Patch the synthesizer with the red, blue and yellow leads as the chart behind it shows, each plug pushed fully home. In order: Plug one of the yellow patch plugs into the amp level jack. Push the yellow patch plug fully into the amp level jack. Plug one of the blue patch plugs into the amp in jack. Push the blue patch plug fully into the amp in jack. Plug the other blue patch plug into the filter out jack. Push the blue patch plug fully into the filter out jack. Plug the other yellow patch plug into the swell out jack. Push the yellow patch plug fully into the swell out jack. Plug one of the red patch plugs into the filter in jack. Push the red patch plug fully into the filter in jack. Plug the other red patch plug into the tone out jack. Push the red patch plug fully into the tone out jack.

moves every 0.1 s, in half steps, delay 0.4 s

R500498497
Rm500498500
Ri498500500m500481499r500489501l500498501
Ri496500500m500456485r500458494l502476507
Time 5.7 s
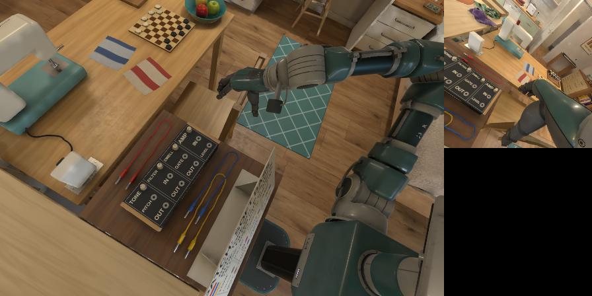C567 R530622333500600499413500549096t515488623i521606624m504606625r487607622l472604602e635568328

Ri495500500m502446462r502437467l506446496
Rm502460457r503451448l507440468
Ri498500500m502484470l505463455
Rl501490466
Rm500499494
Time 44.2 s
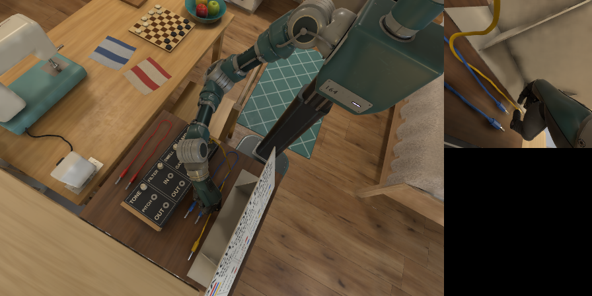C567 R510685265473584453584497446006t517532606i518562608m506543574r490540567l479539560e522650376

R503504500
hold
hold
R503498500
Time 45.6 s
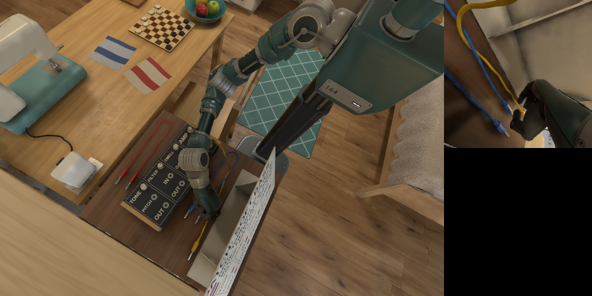C567 R510691262471582450586499449006t517532606i518562608m506543574r490540567l479539560e524651374

R507516497
R509512495
R507508497
R507506499
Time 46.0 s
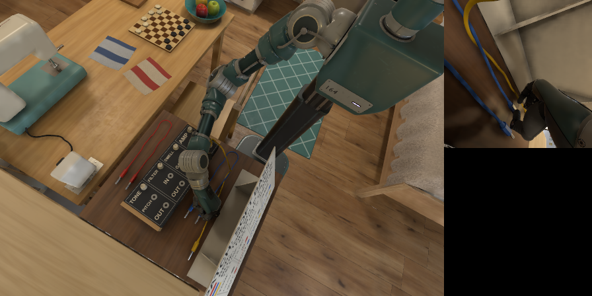C567 R510695262470582451586500449006t517532606i518562608m506543574r490540567l479539560e525652373

hold
hold
hold
hold
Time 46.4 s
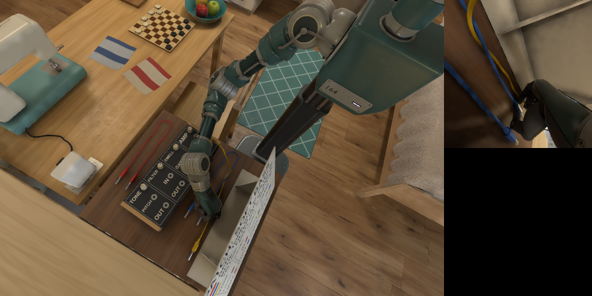C567 R511698261470582451586500449006t517532606i518562608m506543574r490540567l479539560e526653372

hold
Rt500505500i500495500
R503502500
R503502500501498502500i500495500
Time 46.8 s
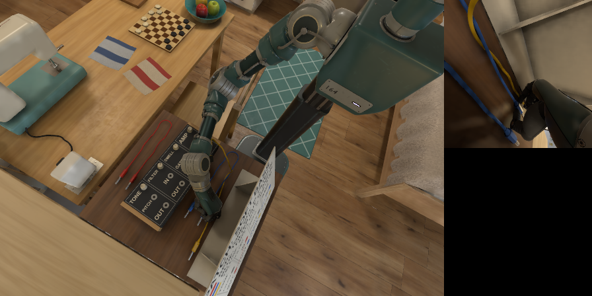C567 R512698261470582451586500449006t517532606i518562608m506543574r490540567l479539560e526653372

R501504502501496502500t501501498i501497498r500500499l500500499
R500506503500496500500t501507496i501492496m500500497r500500497l500500498
R500506503500496500500t502512493i503488493l501500497
R501504504t502513493i503487493m500500497r500500497
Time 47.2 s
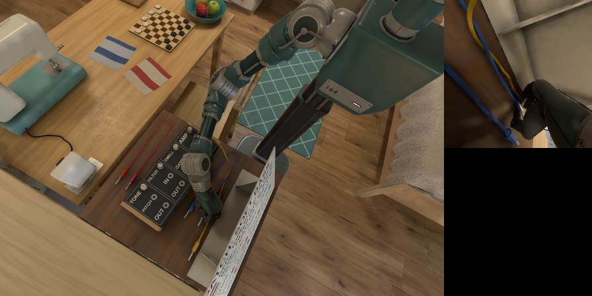C567 R512698261471582451586500449002t517535607i518560608m506543574r490540567l479539560e526653372

Rm500500497r500500497l501501497
Rt501512494m500500497r500500497
Rm500500497r500500497l500500498
Rm500500497r500500497l500500498
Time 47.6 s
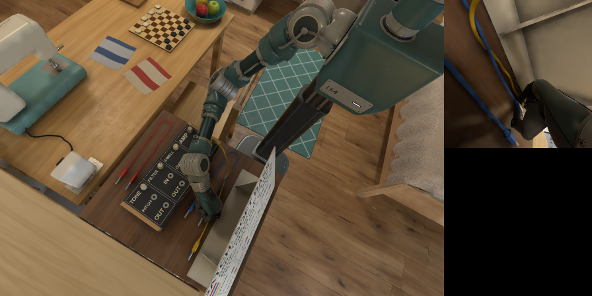C567 R512698261472582449587500451002t518535606i520559608m507544572r490540564l479539558e525652372

hold
Rm500500497r500501497l500501498
hold
hold
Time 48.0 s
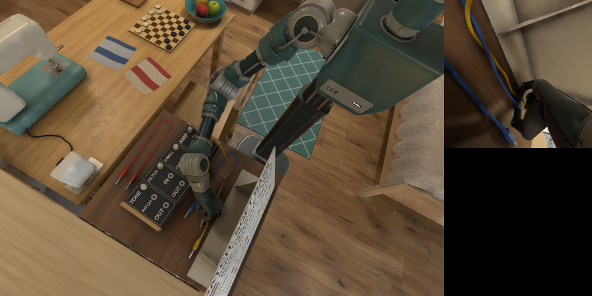C567 R512697260472582449587499451000t517536605i523558608m507544568r490540560l479539555e525652372

R502504506m500501498r499501499l500501499
R503498507
R502486506
R503474503r500502499l500501499
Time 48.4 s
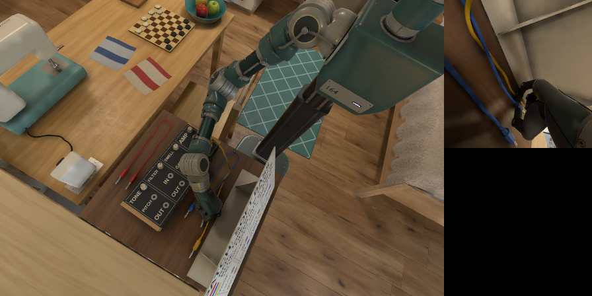C567 R512697260472582449587499451000t516536605i523558608m507544565r491541557l479540552e525652372

R503472500t502510495i496489494
R503478500t502506498i496493497
Rt502504499i498493497
hold
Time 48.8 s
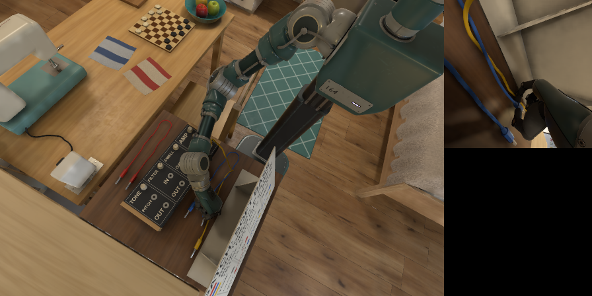C567 R512695261472582450587500451000t516536605i524558608m507545563r490542556l478542551e524652373

Rt501506497
hold
hold
R505488503503502497500
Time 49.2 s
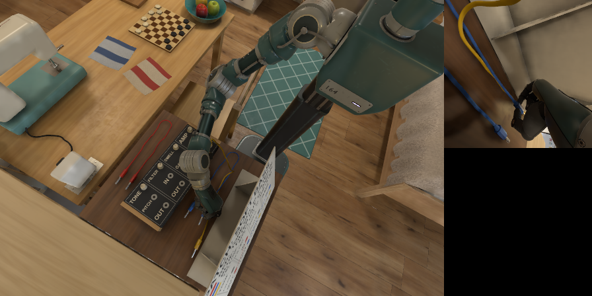C567 R512692261472582450587500451002t517535606i518559609m507545563r490543556l478542551e523651373

R506474508505504493500
R507452512507508487500
R509436518512512480500
R513420523516514475500e483488501
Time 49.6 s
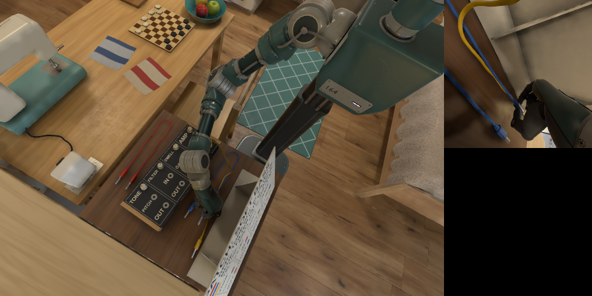C567 R512692262472582451587500451002t517535606i518558608m507545563r490543556l478542551e523651373

R517412527516516472500
R522416537516516469500t501508497i501493496
R525426544516516469500t501509496i502491495
R531440557517518471500t501511495i502490494
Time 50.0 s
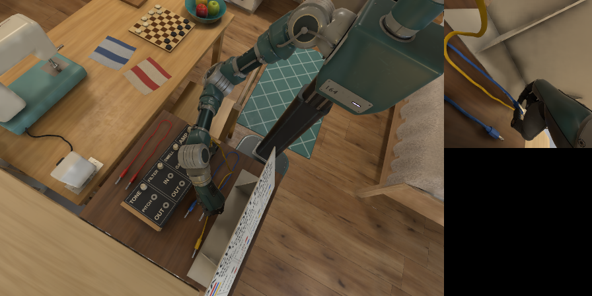C567 R514679265480589459583493444002t517534606i518559608m507545563r490543556l478542551e520649374

R535452567519518469500t501512493i502489493
R539460574519518469500t501513493i502488492
R540464576517516471500t502514492i503487492e509492557
R540468576516516469500
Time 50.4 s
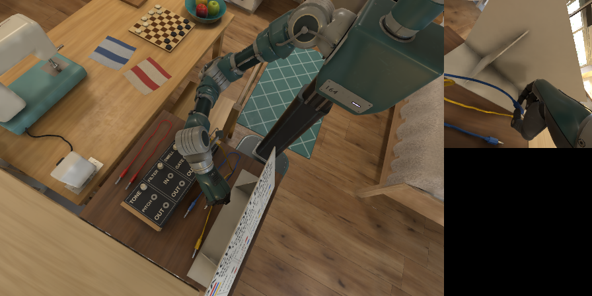C567 R519664274495596471572483433002t517535606i519559608m507545563r490543556l478542551e517646378

R536474577518516468500
R527482576519518469500
R520488576517518471500
R516494577517516471500
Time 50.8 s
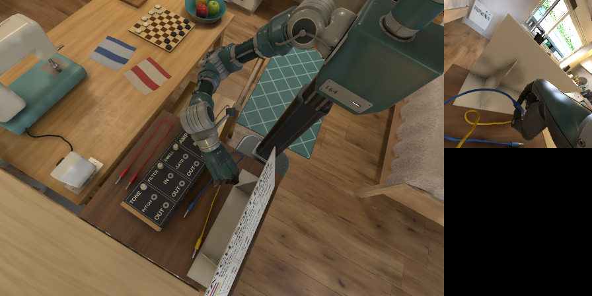C567 R527656290514597482559477422001t517535606i520559608m507545563r490543556l478542551e519644390

R512500575517516471500t503512494e538490567
R505504573517516471500e542492559
R498506568519516469500
R485508561519516469500
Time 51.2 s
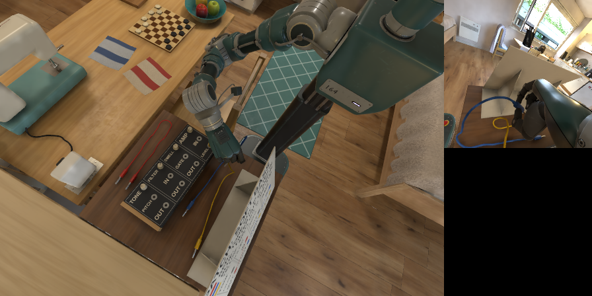C567 R532653307533594491543476413001t516536605i521559609m507545563r490543556l478542551e524641404

R471510554517516471500
R455514546517516471500
R446518538517516471500t503508497i499490494
R443524531517516471500t503505499i498493496
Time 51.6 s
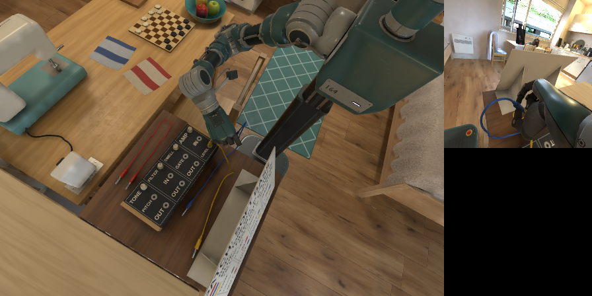C567 R532654321552585497527480406001t516536605i521559609m507545563r490543556l478542551e532639415

R443530525517516473500
R444536514516516475500t502506497i501494496
R446542503515514478500i501494497
R451544493512512480500
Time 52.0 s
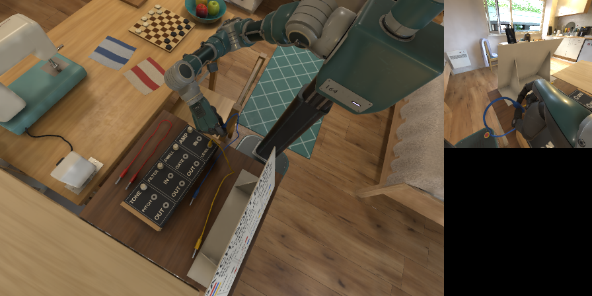C567 R522657330569573498512487402002t517535606i518559608m507545563r490543556l478542551e532637418

R458542490512510483500t501508496i502493496
R471532493508508488500t501509495i502492495
R483520495505504493500t501511495i502490495
R494508499t501509496i501491496
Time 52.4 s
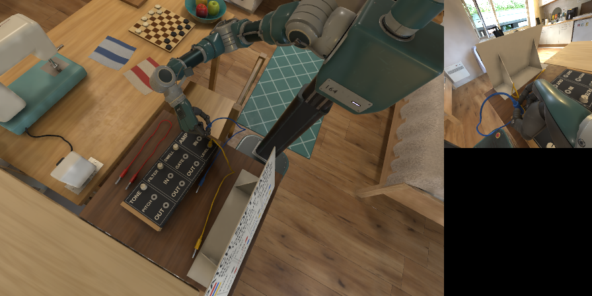C567 R511665332580560497500496400002t518535606i518558608m507545563r490543556l478542551e528637414

Rt500506497i500494497
hold
hold
R502498499500502500500
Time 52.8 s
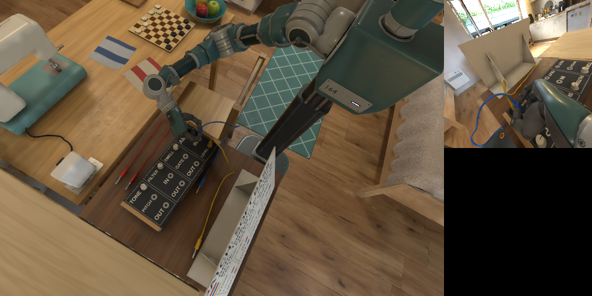C567 R507670330584554497496500400002t518535606i519558608m507545563r490543556l478542551e525638410

hold
hold
hold
R506502501
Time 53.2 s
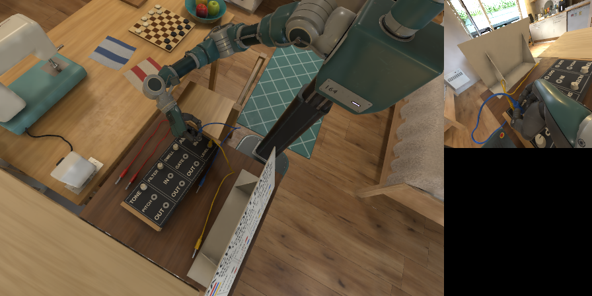C567 R506670330584554497496500400002t518535606i518558608m507545563r490543556l478542551e525638411

R508506501
R510512500
R510516500
R508518501
R506518501
R501516502
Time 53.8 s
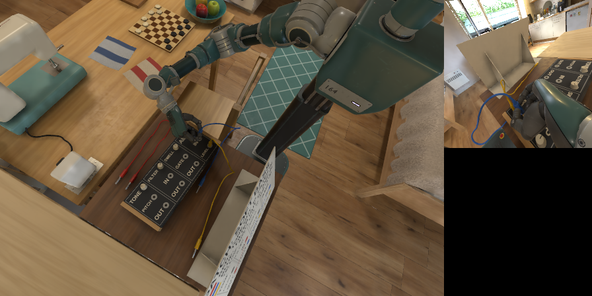C567 R507670330584554496495500400002t518535606i518558608m507545563r490543556l478542551e526639411

R500512500
R501508502
R503506500
hold
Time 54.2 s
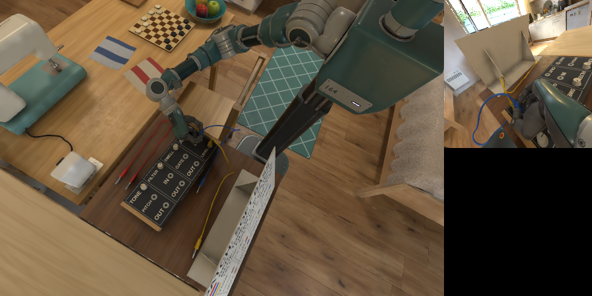C567 R508674330584554496495500400002t518535606i518558608m507545563r490543556l478542551e527640410

hold
hold
hold
hold
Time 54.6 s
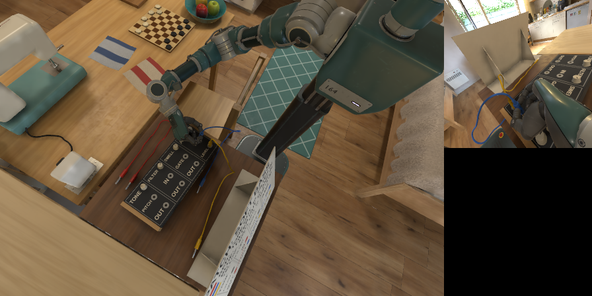C567 R508676331584554496495500400002t518535606i518558608m507545563r490543556l478542551e527640409

R498500501t500509496i502492496
R494500502501500504500
R493504503500500510500t500509495
R494508502501500517500
R498512501501500527500
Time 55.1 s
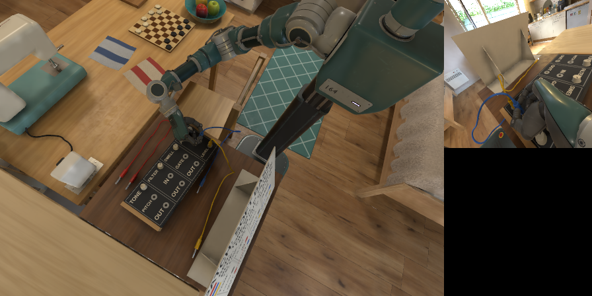C567 R508676331584554496495500400002t518535606i518558608m507545563r490543556l478542551e527640409

R501516502500500536500t500510495i501491495
R504522502500500538500t500512494i501489494
R503524500500500536500t500514493i501487493
R503526500502500524500t500516491i502486491
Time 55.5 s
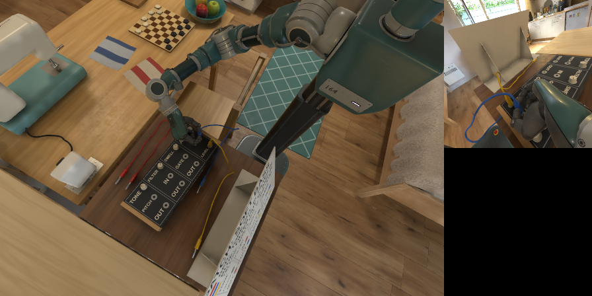C567 R506678331577564497495500400002t518534606i519559608m507545563r490543556l478542551e527639411

R503530500503500513500t500518490i503484490
R503530500t501519489i504483489
R506528501t501519489i502483490
hold
